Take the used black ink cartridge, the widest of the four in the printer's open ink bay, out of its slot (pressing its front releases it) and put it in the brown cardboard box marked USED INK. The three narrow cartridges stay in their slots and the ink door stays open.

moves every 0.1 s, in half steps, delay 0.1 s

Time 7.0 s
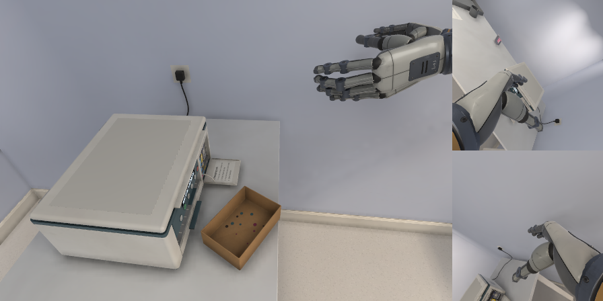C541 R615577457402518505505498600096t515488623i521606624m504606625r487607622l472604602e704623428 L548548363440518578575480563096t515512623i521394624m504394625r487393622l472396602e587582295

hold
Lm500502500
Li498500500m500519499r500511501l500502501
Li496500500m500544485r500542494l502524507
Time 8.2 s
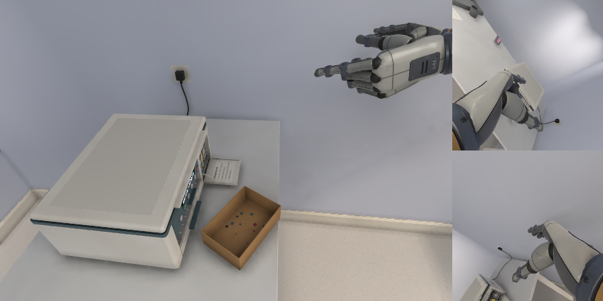C541 R615577457402518505505498600096t515488623i521606624m504606625r487607622l472604602e704623428 L547548364441518578576481562066t515508624i515399625m506456575r490460567l478461560e588584295

L444550504478510516500t500493502i500507502r500500499
L437560505473512519500t500481501i500519501m500500497r500500497l500499498
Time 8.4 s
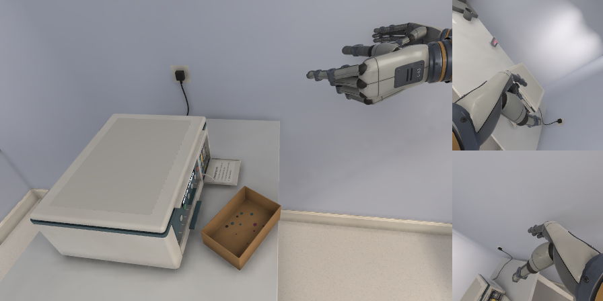C541 R615577457402518505505498600096t515488623i521606624m504606625r487607622l472604602e704623428 L541554364443521579579490560054t515500625i515406626m506456574r490460566l479461560e591590294

L437560508472512520500t500493500i500508500m500500499r500500499l500500499
L440560511470512519500t501481498i501519498m500500498r500500498l500500498e530520481
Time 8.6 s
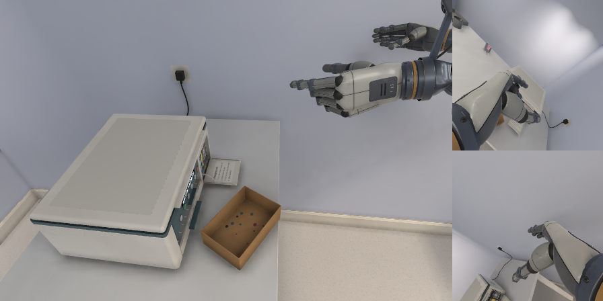C541 R615577457402518505505498600096t515488623i521606624m504606625r487607622l472604602e704623428 L534560365445526579582503557037t515490626i515418626m506456573r490460565l478461559e595595292

L446560513469512520500t500506499i500492499m500500502r500500501l501500501
L451556516469510520500
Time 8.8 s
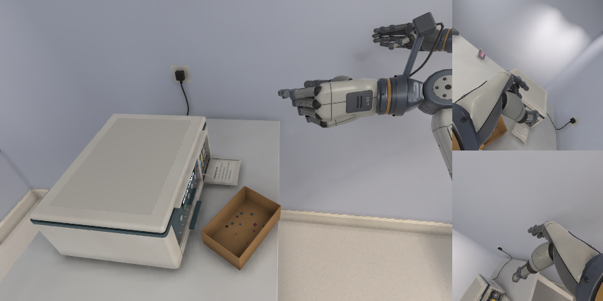C541 R615577457402518505505498600096t515488623i521606624m504606625r487607622l472604602e704623428 L528567367446531578584515552031t516485625i516422626m506456573r490460564l479461558e598596290

L456554517467510519500i499489500
L460552518467508519500
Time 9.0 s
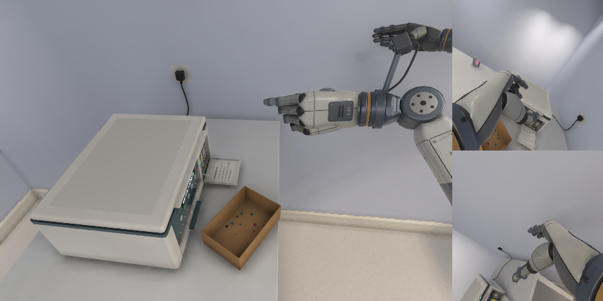C541 R615577457402518505505498600096t515488623i521606624m504606625r487607622l472604602e704623428 L523573369446537576584527546046t515494625i515411626m506456574r490460566l479461559e598595290

L464550519469508520500
L470546522469508520500e489482501
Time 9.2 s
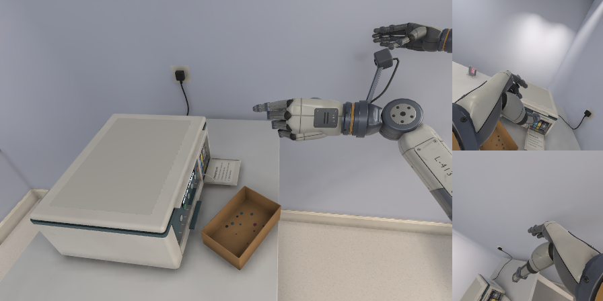C541 R615577457402518505505498600096t515488623i521606624m504606625r487607622l472604602e704623428 L519579370446542573583539540047t515495625i515411626m506456575r490460566l479461559e598595290

L473546524467506519500
L476546524467506519500
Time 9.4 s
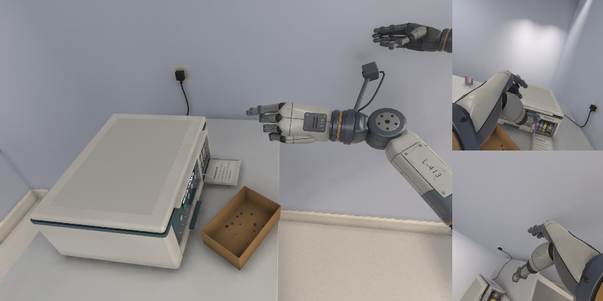C541 R615577457402518505505497600096t515488623i521606624m504606625r487607622l472604602e704623428 L516584373444547568581550532047t515496625i515411626m506456575r490460566l479461559e596592290

L479542524469506520500
L483540525469506520500
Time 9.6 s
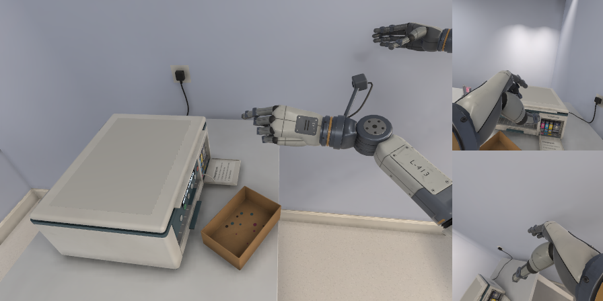C541 R615577457402518505505498600096t515488623i521606624m504606625r487607622l472604602e704623428 L513589375442550564577559524047t515496625i515411626m506456575r490460566l479461559e594591292

L486540525470506519500
L488540526470506519500e478484516
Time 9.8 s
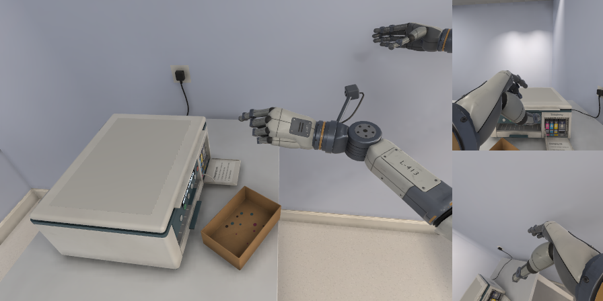C541 R615577457402518505505498600096t515488623i521606624m504606625r487607622l472604602e704623428 L512593378439553559573567515047t515496625i515411626m506456575r490460566l479461559e592590293

L489538528469508520500e477482517
L491536529467508522500e478486518
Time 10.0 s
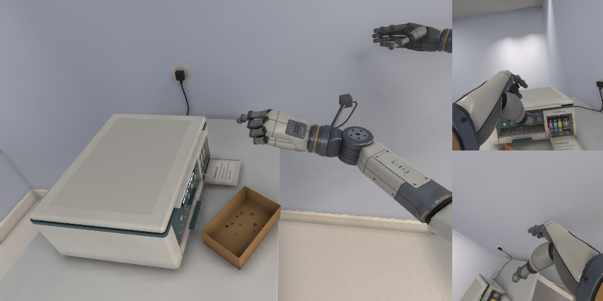C541 R615577457402518505505498600096t515488623i521606624m504606625r487607622l472604602e704623428 L510598381437555554568573504047t515496625i515411626m506456575r490460566l479461559e589588295

L493536529469506520500
L495536527470506522500
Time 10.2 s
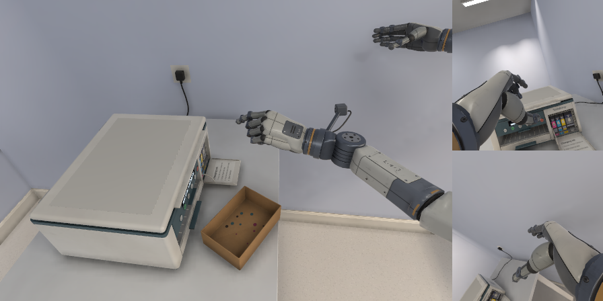C541 R615577457402518505505498600096t515488623i521606624m504606625r487607622l472604602e704623428 L509602383433556549562579494047t515496625i515411626m506456575r490460566l479461559e587588298

L496536529469508520500
L498536530469508520500
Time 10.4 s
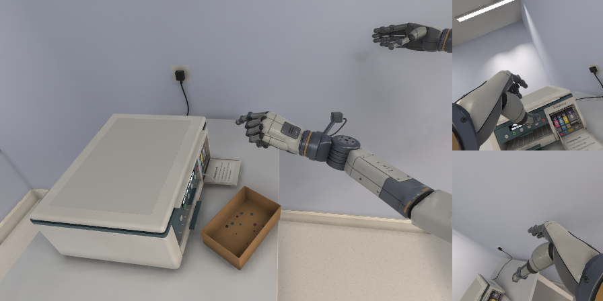C541 R615577457402518505505498600096t515488623i521606624m504606625r487607622l472604602e704623428 L508605386430556544555582483047t515496625i515411626m506456575r490460566l479461559e587590300

L498532530469508520500
L497532527469508520500
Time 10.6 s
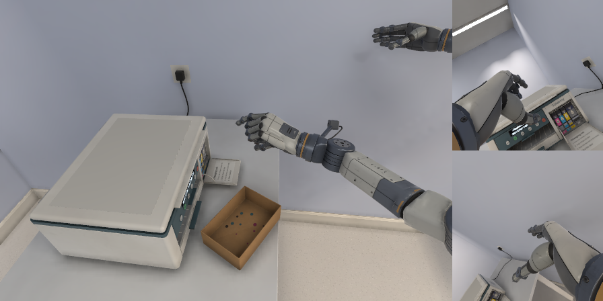C541 R615577457402518505505498600096t515488623i521606624m504606625r487607622l472604602e704623428 L508609389427556539548583472047t515496625i515411626m506456575r490460566l479461559e586594303

L497532527469508520500
L497532527470506519500
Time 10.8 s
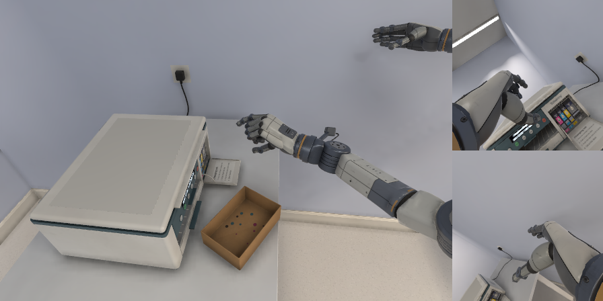C541 R615577457402518505505498600096t515488623i521606624m504606625r487607622l472604602e704623428 L507612392423554535540582460047t515496625i515411626m506456575r490460566l479461559e586596306

L497530527469506520500
L497530527467508519500
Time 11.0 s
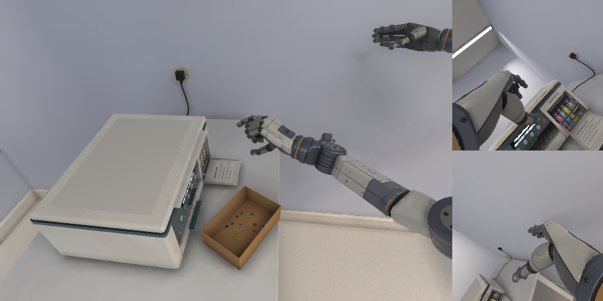C541 R615577457402518505505498600096t515488623i521606624m504606625r487607622l472604602e704623428 L507616394420552530534580450047t515496625i515411626m506456575r490460566l479461559e586599309

L496530526467508519500
L496530526467506519500
